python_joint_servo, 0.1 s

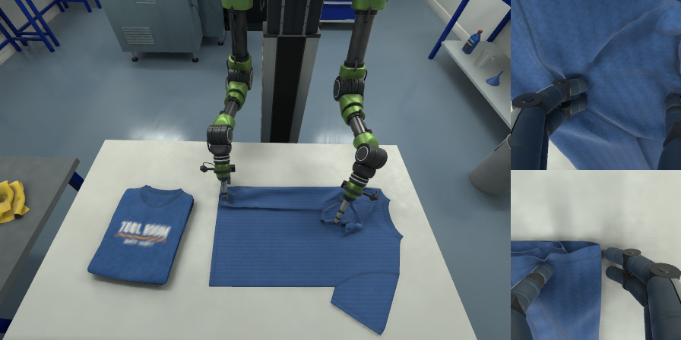R joints 10 -5 101 11 -57 164, 495 -276 820, 1 0 -100, -100 -6 -1, 58, tips 0 -57 145, 12 18 147, -12 18 147. L joints 1 8 86 23 -61 142, 579 191 819, 0 0 -100, 85 -52 0, 85, tips 0 86 140, 12 -16 146, -12 -16 146. Torso joints 681. Base. Camera 1029 -154 1677, -58 0 -81, 0 100 0
right.servo_j([0.176, -0.096, 1.768, 0.188, -0.987, 2.855])
right.gripper.move(0.058)
right.move_thumb(0.000, -0.057, 0.145)
right.move_index(0.012, 0.018, 0.147)
right.move_middle(-0.012, 0.018, 0.147)
left.servo_j([0.016, 0.147, 1.493, 0.405, -1.057, 2.479])
left.gripper.move(0.085)
left.move_thumb(0.000, 0.086, 0.140)
left.move_index(0.012, -0.016, 0.146)
left.move_middle(-0.012, -0.016, 0.146)
torso.move(0.681)
base.move(0.000, 0.000, 0.000)

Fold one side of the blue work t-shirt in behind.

right.servo_j([0.177, -0.094, 1.782, 0.186, -1.008, 2.857])
right.gripper.move(0.057)
right.move_thumb(0.000, -0.056, 0.146)
left.servo_j([0.016, 0.144, 1.509, 0.396, -1.067, 2.496])
left.gripper.move(0.086)
left.move_index(0.012, -0.018, 0.147)
left.move_middle(-0.012, -0.018, 0.147)
